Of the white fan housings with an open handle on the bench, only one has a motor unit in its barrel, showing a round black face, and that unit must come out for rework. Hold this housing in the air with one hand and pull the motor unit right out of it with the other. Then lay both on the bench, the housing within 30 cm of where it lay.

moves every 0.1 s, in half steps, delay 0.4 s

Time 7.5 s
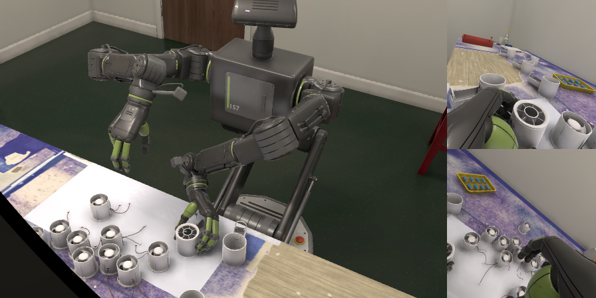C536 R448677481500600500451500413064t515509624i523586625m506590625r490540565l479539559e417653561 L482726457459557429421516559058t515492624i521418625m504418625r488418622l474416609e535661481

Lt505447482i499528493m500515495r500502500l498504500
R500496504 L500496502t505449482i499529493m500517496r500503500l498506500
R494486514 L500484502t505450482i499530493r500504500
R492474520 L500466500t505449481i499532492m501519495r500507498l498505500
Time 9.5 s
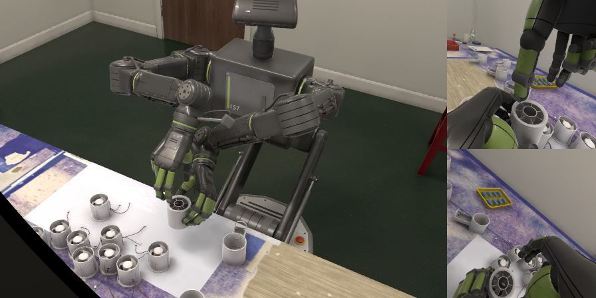C536 R476684462498600498451497413070t515505624i524589625m506589625r490540566l479539560e436652539 L476706462440559446442515580052t517488625i521420626m503422626r488428621l472430609e545643480

hold
Lr500507498
R502496504
R502494504
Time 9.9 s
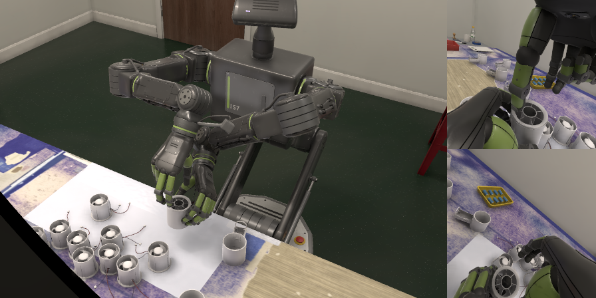C536 R475686462498600497451497413070t515505624i524589625m506589625r490540566l479539560e436653539 L476706462440559446442516580052t517488625i521420626m504422626r487429622l472432609e545643480

hold
hold
hold
hold
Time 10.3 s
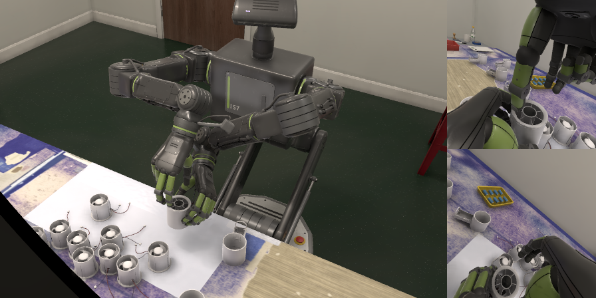C536 R475686462498600498451497413070t515505624i524589625m506589625r490540566l479539560e436653540 L476706462440559446442516580052t517488625i520420626m504422626r487429621l472432609e545643480

hold
R504516502498500504500
R508532502496500506500
R506538502498500506500
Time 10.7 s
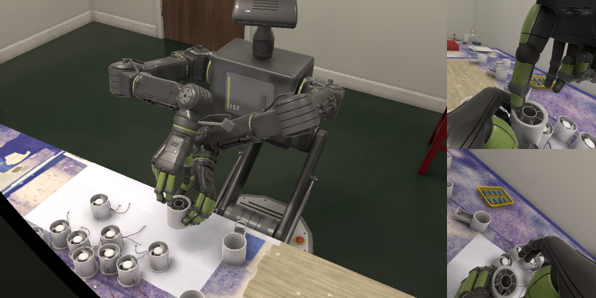C536 R476686462498600498451497413070t515505624i524589625m506589625r490540566l479539560e436653540 L476706462440559446442516580052t517488625i520420626m504422626r487429621l472432609e545643480

R502536502498500504500
R500530500
R500520502500500502500
R500508502
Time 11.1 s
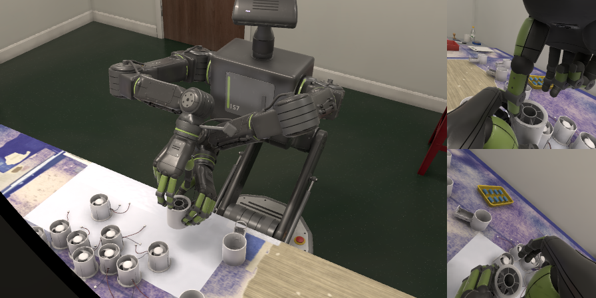C536 R476690462496600496451495413070t515505624i524589625m506589625r490540566l479539560e435655539 L476706462440559446442516580052t517488625i520420626m504422626r487429621l472432609e545643480

hold
hold
hold
hold
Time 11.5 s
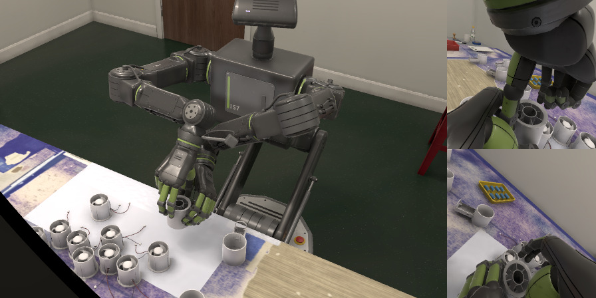C536 R476696462494600495451493413070t515505624i524589625m506589625r490540566l479539560e435657539 L476706462440559446442516580052t517488625i520420626m504422626r487429621l472432609e545643480

hold
hold
hold
Rt500504500i500496500m500496500
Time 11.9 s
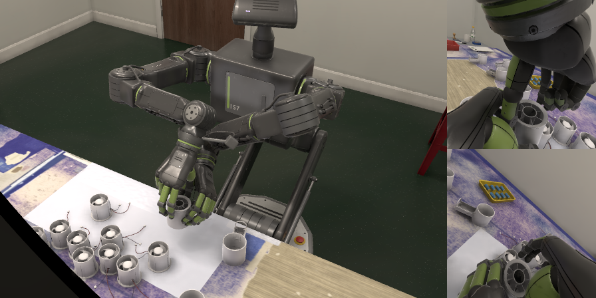C536 R476697462493600496451493413070t515505624i524589625m506589625r490540566l479539560e435658539 L476706462440559446442516580052t517488625i520420626m504422626r487429621l472432609e545643480

Rt500505500i500495500m500495500
Rt500505500i500495500m500495500
Rt500504500i500495500m500495500
Rt500504500i500495500m500495500
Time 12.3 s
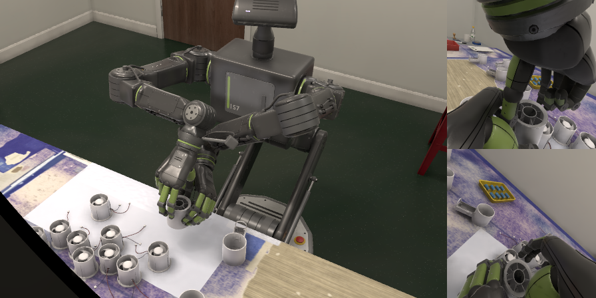C536 R476697462494600496451493413070t515505624i524589625m506589625r490540566l479539560e435658539 L476706462440559446442516580052t517488625i520420626m504422626r487429621l472432609e545643480

Rt500504500i500495500m500495500
Rt500499500i500495500m500498500
Rt501515499i499493500m500493499r500500499l500500499
Rt502535493i499485498m500485496r500500497l500500497
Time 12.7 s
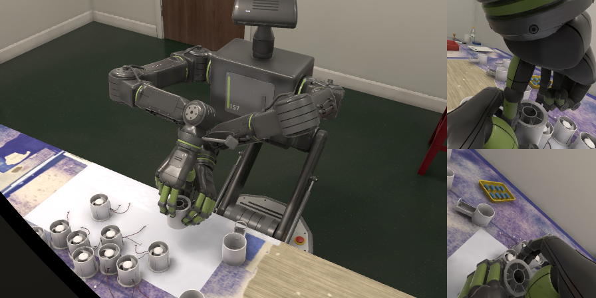C536 R476697462494600496451493413060t515509624i524584625m506584625r490540566l479539560e435658539 L476706462440559446442516580052t517488625i520420626m504422626r487430621l472432609e545643480

Rt504551483i498476495m500477492l501500497
Ri498475494m500476492r500500497
R502492502t505551481i497472493m500473491r500500497l501501498
R502486502t505550481r500500497l501501498
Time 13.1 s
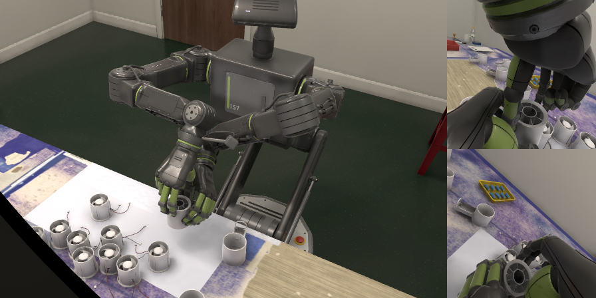C536 R476697462493600496451493413055t515510625i524580626m506580625r490540566l479539559e435658539 L476706462440559446442516580052t517488625i520420626m504423626r487430621l472432609e545643480

R502480502m499473491r500500497l500500498
R502476500r500500497l500500498
R502472500
R502470502r500501498l500501498
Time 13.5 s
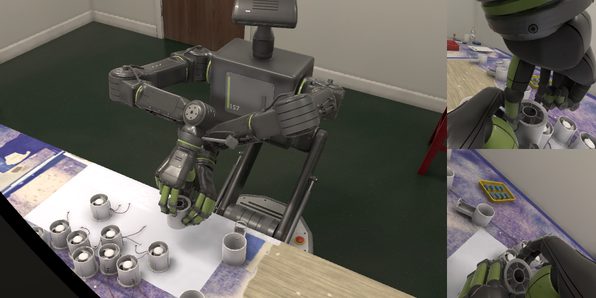C536 R476697462494600496451493413051t515514625i525579626m506580625r490540562l479539556e435657539 L476706462440559446442516580052t518488625i520420626m504423626r487430621l472432609e545643480

R502470502
R502472502
R502472500r499501499l500501499
hold
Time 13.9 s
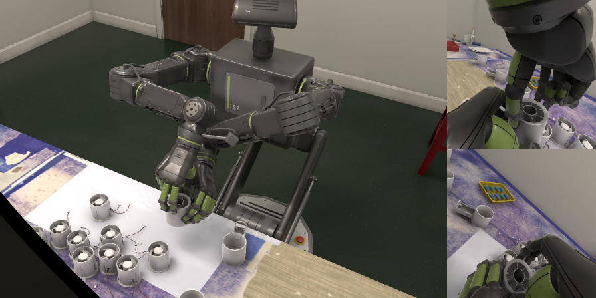C536 R476694462493600496451493413051t515514625i525579626m506580625r491540559l479540553e436656539 L476704462440558445442516580051t521488625i521420626m504423626r487431621l472432609e545642481

hold
R502472502i497473493r500501499
R500468504
hold
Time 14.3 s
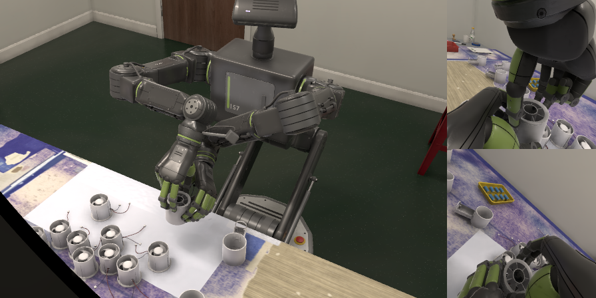C536 R476693462493600497451494413051t515514625i525579626m506580625r490541557l479541552e436655539 L476703462439557445442516580051t523488625i521420626m505423626r487432621l472432609e546642481

hold
hold
hold
R500468502
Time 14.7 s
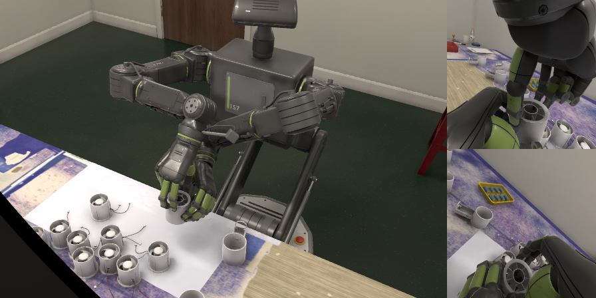C536 R476692462493600497451494413051t515514625i525580626m506580626r490542556l478542551e436655539 L476703462439557445442516580051t524488625i521420626m505423626r487432620l472432609e546641481

R500464502
hold
hold
hold
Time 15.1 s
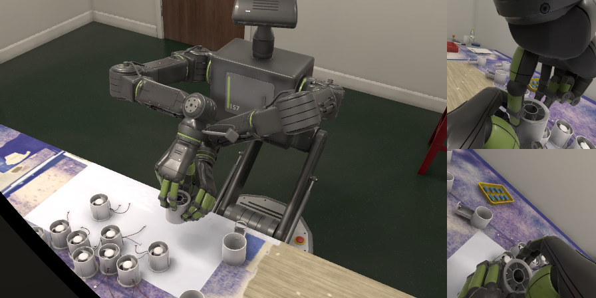C536 R476692463493600497451494413051t515514625i525580626m506580626r490542556l478542551e436655539 L476703462439557445442516580051t524488624i521420626m505423626r487432620l472432609e546641481

hold
hold
hold
R500470502
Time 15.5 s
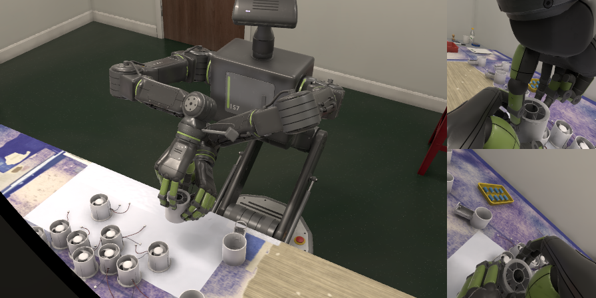C536 R476691463493600497452494413051t515514625i525579626m506580626r490542556l478542551e436654539 L476702463439557445443516580051t525487624i521420626m505424626r487433620l472432609e546641481

hold
R502468502
hold
hold
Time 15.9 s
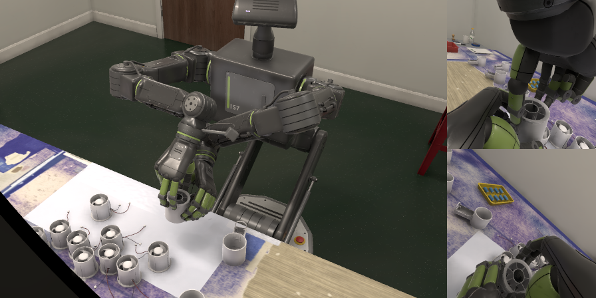C536 R476691463493600497452494413051t515514625i525579626m506580626r490542556l478542551e436654539 L476702463439557445443516580050t526487624i521420626m505424626r487433620l472432609e546641481

hold
hold
hold
hold
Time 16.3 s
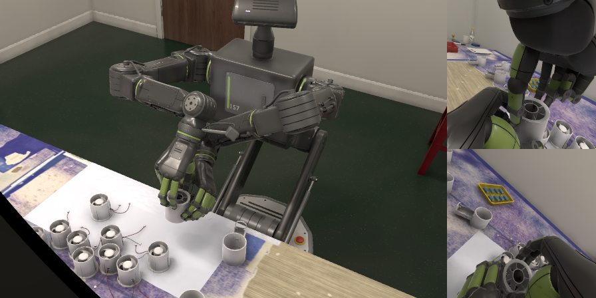C536 R476691463493600497452494413051t515514625i525579626m506580626r490542556l478542551e436654539 L476702463439557445443516580050t526487624i521420626m505424626r487433620l472432609e546641481

hold
hold
R500484500
R500498500
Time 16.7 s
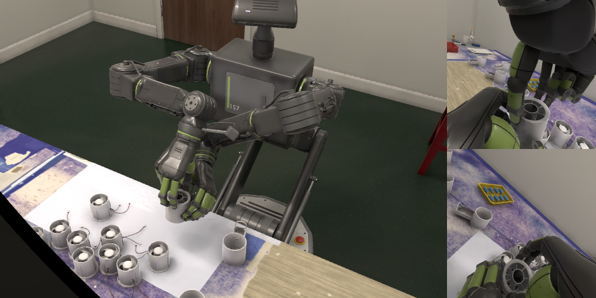C536 R476691463493600497451494413051t515514625i525579626m506580626r490542556l478542551e436654539 L476702462439557445442517580050t526487624i521420626m505424626r487433620l472432609e546641481

R498508500
R498514500
R500508500
hold
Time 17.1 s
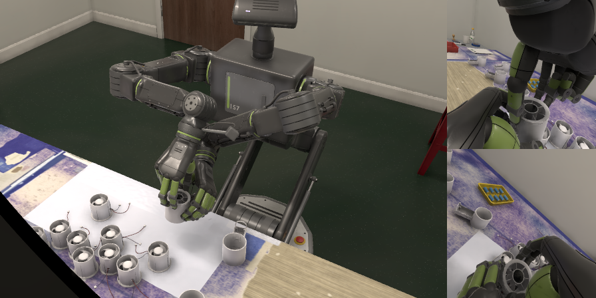C536 R476691463494600497451494413051t515514625i525579626m506580626r490542556l478542551e436654539 L476703462439557445442516580050t526487624i521420626m505423626r487433620l472432609e546641481

hold
Lt499446478i500535490r501505499l500501500
hold
Rt505547484i497476494m500476492r500501499
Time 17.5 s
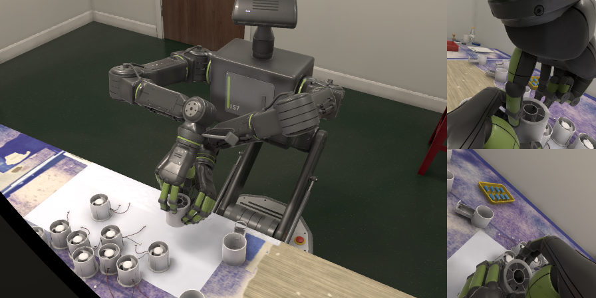C536 R476694462494600496451493413051t515514625i525579625m506580626r490542556l478542551e435656539 L476705462440558445443516580051t524487624i520420626m504423626r487432621l472432609e545643481

Rt502522496i498489498m500489497
Rt500499500i500501500m500501500r500499500
Rt500498500i500503500m500502500r500499500
Rt500496500i500504500m500504500
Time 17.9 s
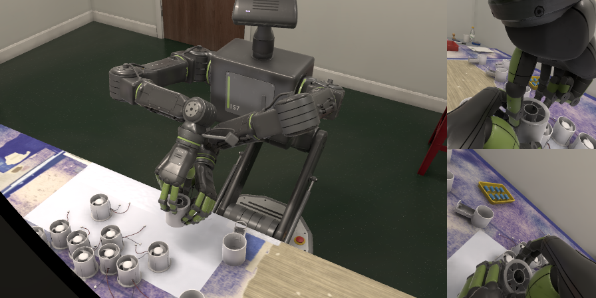C536 R476694462493600496451493413051t514514625i525579625m506580626r490542556l478542551e435656539 L476705462440558445443516580051t523487624i521420626m504423626r487433621l472432609e545643481

Rt501492499i499508500m500508500r500500503l500499502
Rt501495499i499505500m500506500r500499504l500499503
R502488502500500502500t501500500i499500500m500499500r500499507l501497504
R504474502500500506500t500504501i499497500l501499505
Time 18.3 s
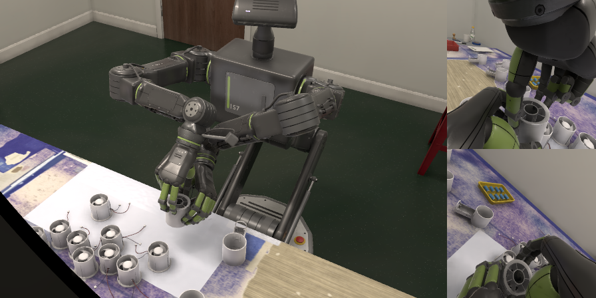C536 R476694462493600496451493413055t514511625i525580625m506581626r490542556l478542551e435656539 L476705462440559446442516580051t523487624i521420626m504423626r487433621l472432609e545643480

R504474502500500506500r500500504
R502486502l500500503
Rt500501500r500500502
hold
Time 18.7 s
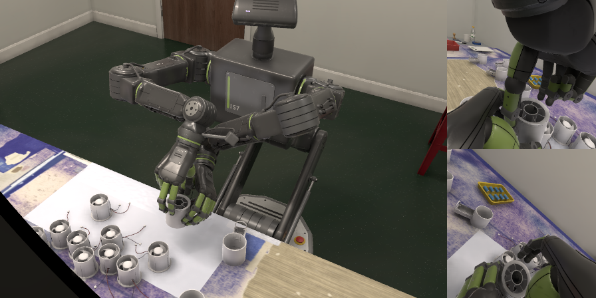C536 R476693462493600496451493413067t515505624i524586625m506588626r490541561l478540554e436655539 L476706462440559446442516580051t523488624i521420626m504423626r487433621l472432609e545643480

Ri500498500m500497500l500500501
Rt500503500i500495500m500494500
hold
Rt500503500i500495500m500495500
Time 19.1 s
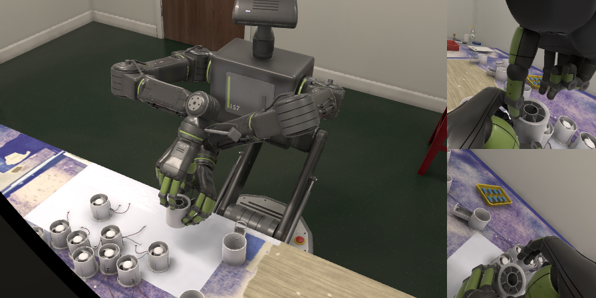C536 R476690462490599496451491413060t515509625i524584626m506584626r490541565l479539559e437653538 L476706462440559446442516580051t523488624i521420626m504423626r487433621l472432609e545643480

Rt500504500
hold
Rt500500499
Rt500506499i500496500m500497499l501500499
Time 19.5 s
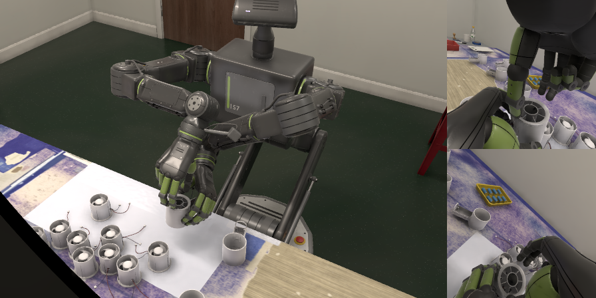C536 R476690462490599496451491413054t515511625i524580626m506579626r490541566l478539560e437653538 L476706462440559446442516580051t523488624i521420626m504423626r487433621l472432609e545643480

Rt500501500i500499500m500500499l501500500
R500504502t500502500
R500512500i500502500m500502500
R498518500
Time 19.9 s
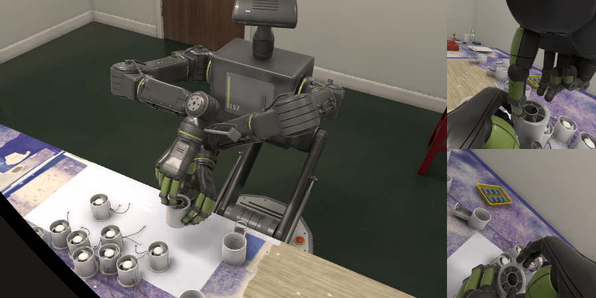C536 R476690462490599496451492413048t515514624i524577626m506577626r490541566l478539560e437653538 L476706462440559446442516580051t523488624i521420626m504423626r487433621l472432609e545643480

R500520500e496520498
R500514502
R500508502
hold
